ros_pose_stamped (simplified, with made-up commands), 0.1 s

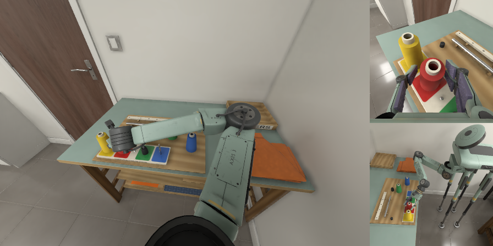R 608 351 874, 52 55 -65, 77 -63 8, 64. Base. Camera 241 7 1311, 76 7 -64, 9 -100 0
pose: {position: {x: 0.6083, y: 0.3509, z: 0.8737}, orientation: {x: -0.816, y: -0.402, z: -0.389, w: 0.146}}
gripper: {position: 0.0637}
base: {forward: 0.0000, left: 0.0000, turn_left: 0.000}

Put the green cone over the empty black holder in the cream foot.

pose: {position: {x: 0.6082, y: 0.3508, z: 0.8742}, orientation: {x: -0.816, y: -0.402, z: -0.389, w: 0.146}}
gripper: {position: 0.0670}
base: {forward: -0.0002, left: 0.0000, turn_left: 0.000}
